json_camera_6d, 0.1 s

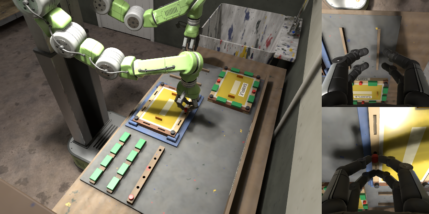R 117 -6 1022, 6 60 80, -89 -33 31, 10, tips 18 -14 146, 18 12 146, -18 6 145, -18 -4 146. L 158 -306 1238, 0 69 73, 45 -65 61, 30, tips 18 23 146, 18 -23 146, -18 -23 147, -18 23 147. Base. Camera 813, 0 -69 -72
{"right": {"position": [0.117, -0.006, 1.022], "rotation": [-0.445, 0.734, -0.513, -0.893, -0.326, 0.310], "gripper": 0.010, "thumb": [0.018, -0.014, 0.146], "index": [0.018, 0.012, 0.146], "middle": [-0.018, 0.006, 0.145], "ring": [-0.018, -0.004, 0.146]}, "left": {"position": [0.158, -0.306, 1.238], "rotation": [-0.892, -0.329, 0.311, 0.453, -0.646, 0.614], "gripper": 0.030, "thumb": [0.018, 0.023, 0.146], "index": [0.018, -0.023, 0.146], "middle": [-0.018, -0.023, 0.147], "ring": [-0.018, 0.023, 0.147]}, "base": [0.000, 0.000, 0.000]}

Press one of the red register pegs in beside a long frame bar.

{"right": {"position": [0.117, -0.004, 1.024], "rotation": [-0.445, 0.734, -0.512, -0.893, -0.326, 0.310], "gripper": 0.000, "thumb": [0.018, 0.006, 0.136], "index": [0.018, -0.019, 0.128], "middle": [-0.018, -0.023, 0.127], "ring": [-0.018, 0.026, 0.126]}, "left": {"position": [0.158, -0.306, 1.238], "rotation": [-0.892, -0.328, 0.312, 0.453, -0.646, 0.614], "gripper": 0.030, "thumb": [0.018, 0.024, 0.147], "index": [0.018, -0.023, 0.146], "middle": [-0.018, -0.022, 0.147], "ring": [-0.018, 0.022, 0.147]}, "base": [0.000, 0.000, 0.000]}
